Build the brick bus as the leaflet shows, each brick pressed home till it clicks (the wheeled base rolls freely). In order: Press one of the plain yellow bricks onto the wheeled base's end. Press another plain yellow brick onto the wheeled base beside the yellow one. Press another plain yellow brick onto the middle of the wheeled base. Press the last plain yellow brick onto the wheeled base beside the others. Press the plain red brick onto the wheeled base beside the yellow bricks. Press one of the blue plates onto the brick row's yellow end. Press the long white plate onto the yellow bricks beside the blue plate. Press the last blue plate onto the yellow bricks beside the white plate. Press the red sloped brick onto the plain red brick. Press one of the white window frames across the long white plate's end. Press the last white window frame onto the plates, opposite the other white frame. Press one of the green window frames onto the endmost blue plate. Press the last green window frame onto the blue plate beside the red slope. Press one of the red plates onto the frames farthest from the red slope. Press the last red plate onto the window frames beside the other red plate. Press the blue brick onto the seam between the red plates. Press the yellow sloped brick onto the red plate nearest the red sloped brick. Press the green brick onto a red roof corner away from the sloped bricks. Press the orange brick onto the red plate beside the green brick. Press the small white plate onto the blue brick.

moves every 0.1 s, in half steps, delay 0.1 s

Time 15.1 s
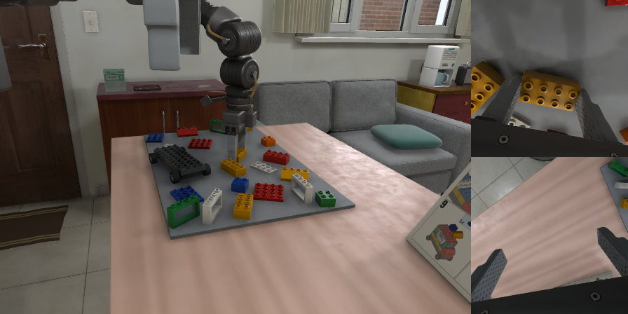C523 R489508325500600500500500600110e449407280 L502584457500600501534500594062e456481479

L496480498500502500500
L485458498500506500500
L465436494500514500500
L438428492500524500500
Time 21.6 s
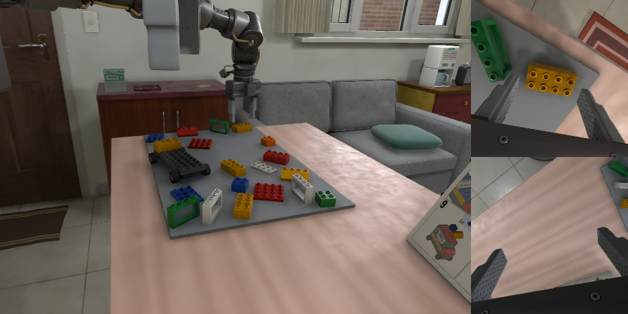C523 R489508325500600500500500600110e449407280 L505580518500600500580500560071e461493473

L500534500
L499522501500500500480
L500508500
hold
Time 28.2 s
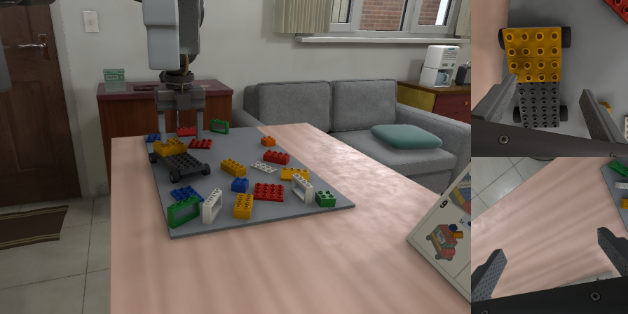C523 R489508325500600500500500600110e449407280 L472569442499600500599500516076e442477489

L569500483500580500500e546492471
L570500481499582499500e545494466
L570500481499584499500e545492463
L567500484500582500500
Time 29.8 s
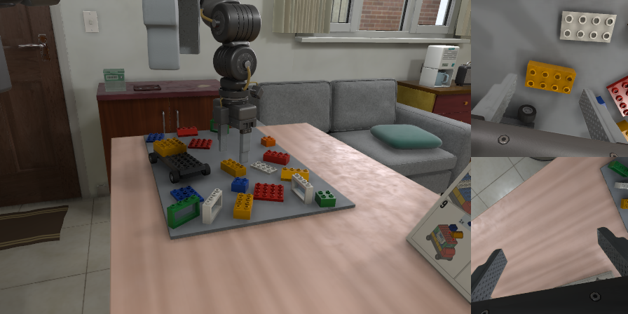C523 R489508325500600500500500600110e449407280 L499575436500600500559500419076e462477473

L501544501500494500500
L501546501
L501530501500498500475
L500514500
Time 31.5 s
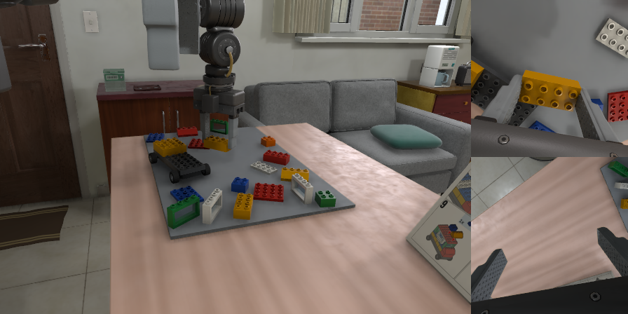C523 R489508325500600500500500600110e449407280 L488568437500600500593500462062e454474480

L442498502500426500500
L442502502501426501500
L442502502501428501500
L443500504499428501500
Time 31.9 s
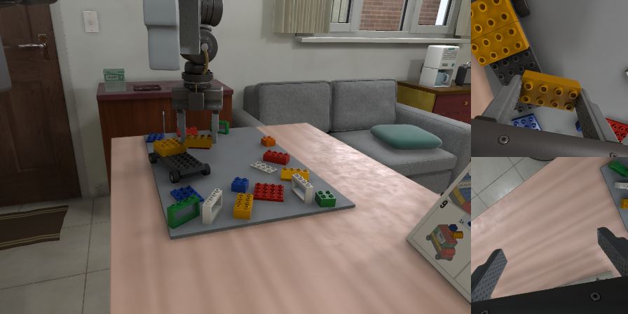C523 R489508325500600500500500600110e449407280 L476568437500600501599500514062e448476485

L450498502500434500500e474500522
L457500504500444500500e480498513
L469500502500460500500
L479502501499472501500
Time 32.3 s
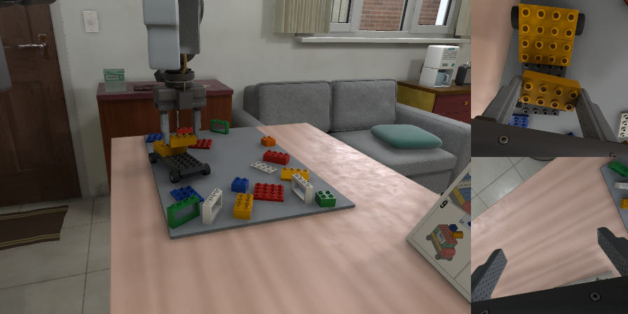C523 R489508325500600500500500600110e449407280 L467567438500600500586500551062e444476488

L489506500
L494510500500494500500
L500508500
hold
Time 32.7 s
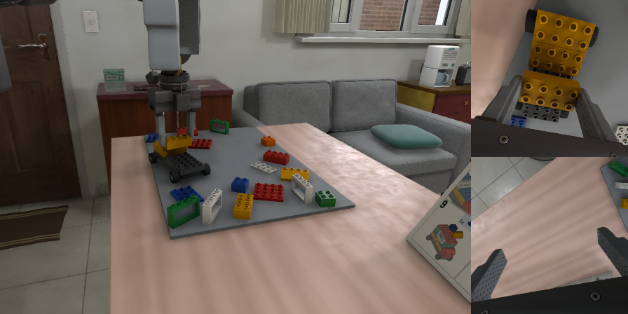C523 R489508325500600500500500600110e449407280 L466569438500600500582500557062e443477489

hold
hold
L500510500
L501520499
L500526500
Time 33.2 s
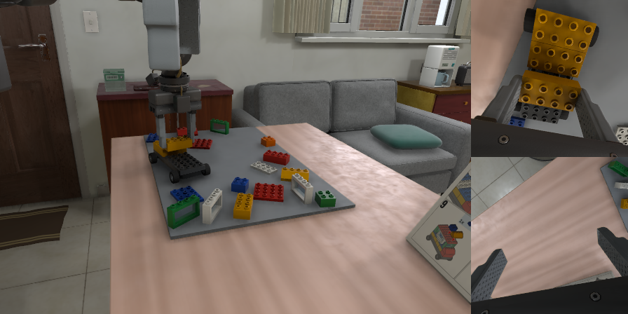C523 R489508325500600500500500600110e449407280 L466571438500600500582500557062e444478488

L499526501
L497518503
L499508501
L500504500
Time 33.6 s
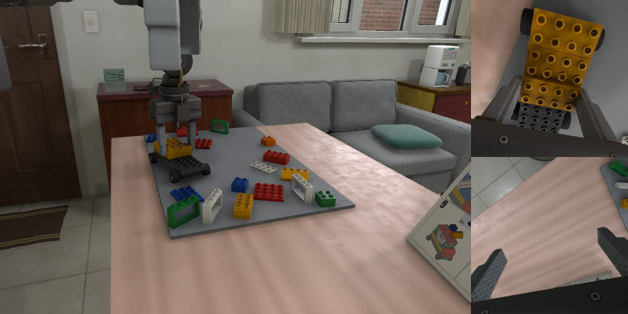C523 R489508325500600500500500600110e449407280 L466575438500600500582500557062e444481488

L501506501
L500510503
L500516503501500501500
L498524504
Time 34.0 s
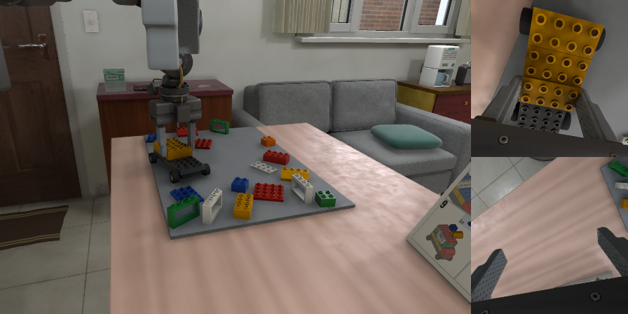C523 R489508324500600500500500600110e449407280 L466576438500600500582500557062e444481488

L498528504500500503500
hold
hold
hold
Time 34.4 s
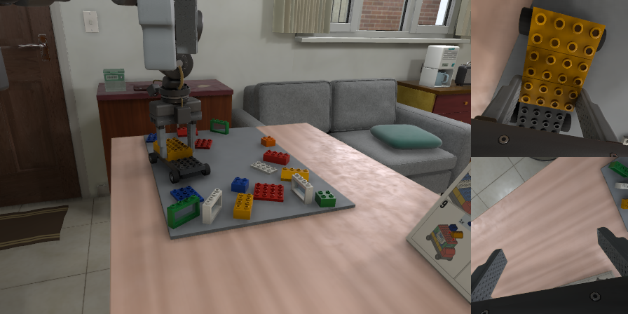C523 R489508324500600500500500600110e449407280 L466576438500600500582500557062e444482488

L500514503
L499504501500500500514
L500502500
hold
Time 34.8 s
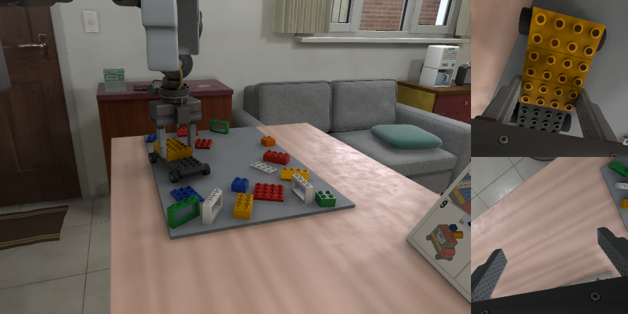C523 R489508325500600500500500600110e449407280 L466576438500600500582500557076e444482488

L499498499
L499494499
L499484499
L501474499500502500500
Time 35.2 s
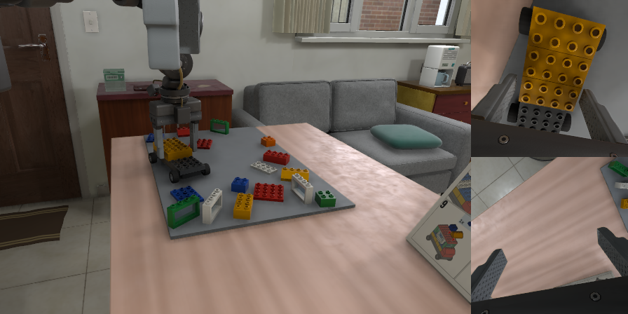C523 R489508325500600500500500600110e449407280 L466574438500600500582500557076e444481488

L507462493500512500500
L513458485500522500500e513466491
L522468471500538500500
L531486460500552500500
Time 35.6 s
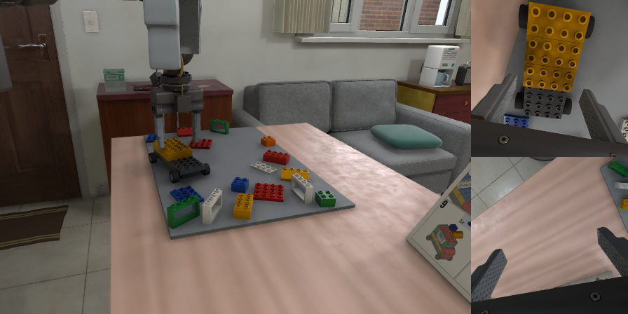C523 R489508325500600500500500600110e449407280 L469567434500600500592500539076e447476486

L540498452500564500500
L547502445500574500500
L550500442500580500500
L549500441500584500500e557494441
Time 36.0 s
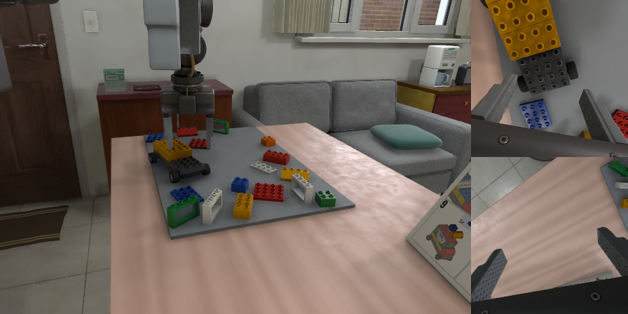C523 R489508325500600500500500600110e449407280 L478567425500600500600500494076e459475476

L549500441500582500500e553490442
L549500441500582500500e550494440
L549504441500582500500e548496437
L550510440500584500500e545498439
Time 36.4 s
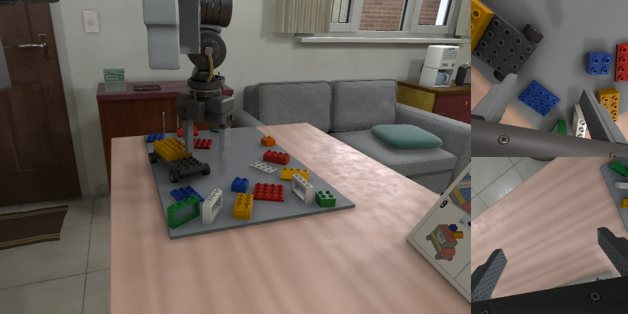C523 R489508325500600500500500600110e449407280 L489568411499600501575501434076e469474464

L552514441499584499500e541502435
L549518441499582499500e538504435
L547520442500582500500
L546522444500578500500
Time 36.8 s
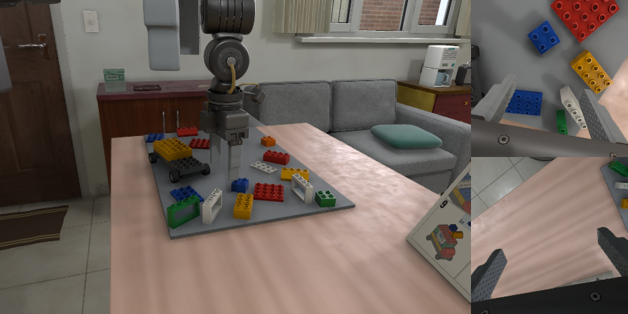C523 R489508325500600500500500600110e449407280 L499572399499600501526501403076e478474450

L540522452499566499500
L533518462499554499500
L522512474499538499500
L513506485500524500500
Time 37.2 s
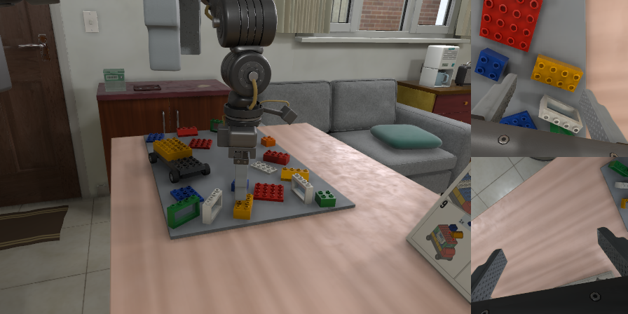C523 R489508325500600500500500600110e449407280 L505575392499600500493500400076e482476440

L506502495
hold
L500500500
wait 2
L500522500500502500500
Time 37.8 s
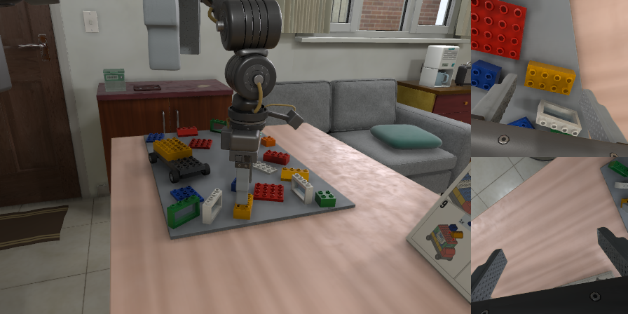C523 R489508325500600500500500600110e449407280 L506575391499600500489500401076e482476438

L500544500
L500546500
L501530501499500499475
L500516500
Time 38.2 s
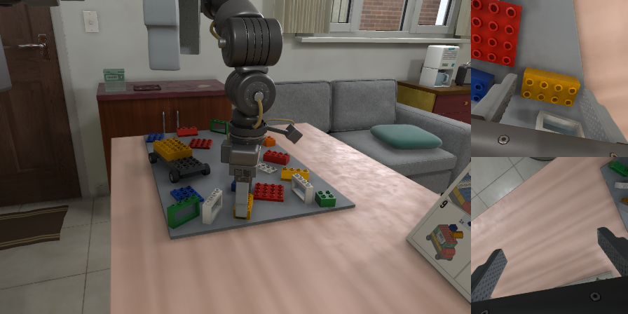C523 R489508325500600500500500600110e449407280 L506583391499600500488500401076e483482438

hold
hold
hold
hold
L500498500
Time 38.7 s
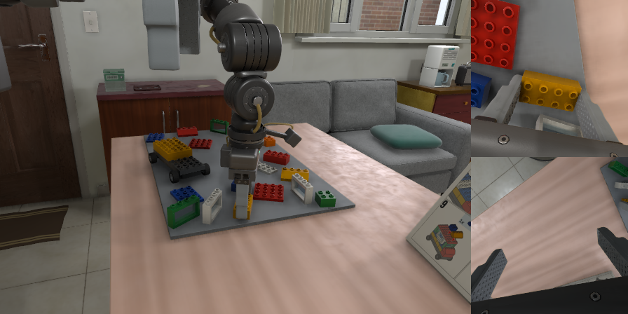C523 R489508325500600500500500600110e449407280 L506584391500600500488500401062e483483438

L499486501
L497470503500502500500
L490446512500508500500e492456515
L479432525500514500500e485442533
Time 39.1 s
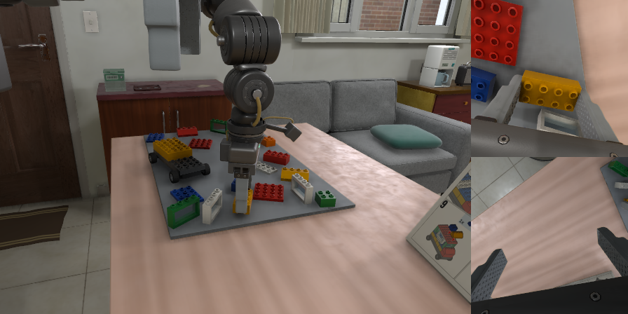C523 R489508325500600500500500600110e449407280 L505578392500600500485500401062e482478440

L460438545500526500500
L444456563501536501500
L429480580501546501500
L420494591500554500500
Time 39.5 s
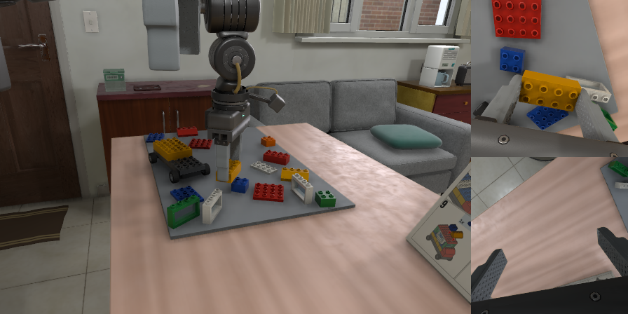C523 R489508325500600500500500600110e449407280 L493569406500600500458500409062e475469453

L414500596500558500500
L416498595500558500500
L423500585500552503500e429498585
L435500571501542501500e437498567
